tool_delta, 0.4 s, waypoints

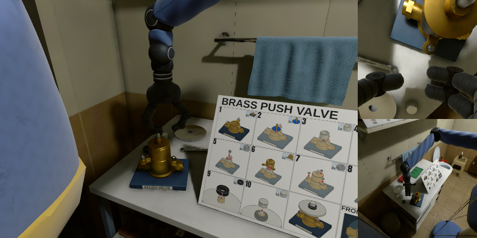R -60 370 709, -1 100 -1, -98 -1 -19, 31, tips 0 -31 159, 15 22 160, -15 22 160. Camera 1276, -2 42 91, 100 4 0

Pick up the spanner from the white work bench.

R483483499500500475490t500506500i500498500m500498500
